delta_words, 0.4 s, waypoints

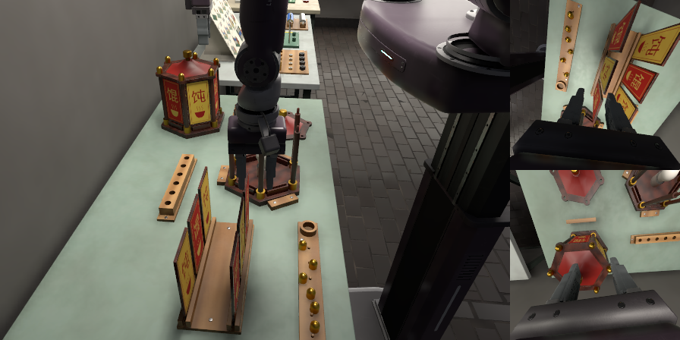R -145 327 1103, -1 100 1, 2 1 -100, 55. L 6 416 535, -1 100 0, -100 -1 -1, 40. Base. Camera 646, 1 59 81, 100 -1 0

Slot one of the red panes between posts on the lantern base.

R right 1 down 1 away 3 tipaway 0 L right 1 up 1 away 3 tipaway 0 B508478438
